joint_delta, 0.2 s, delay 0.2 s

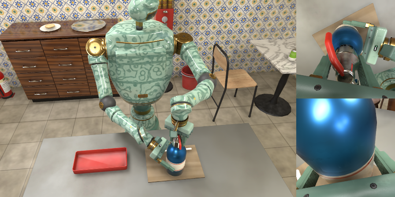R joints 36 -3 -43 63 -135 32 -46, 565 129 76, 52 76 -38, 83 -56 0, 91. L joints 79 16 -64 67 116 -132 -126, 563 125 224, 1 2 -100, -63 -77 -2, 45. Torso joints 432. Base. Camera 1180 -52 991, -77 6 -64, 9 100 -1

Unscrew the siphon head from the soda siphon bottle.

R501498500497500499500490 L517507469499514524661490 B500500500
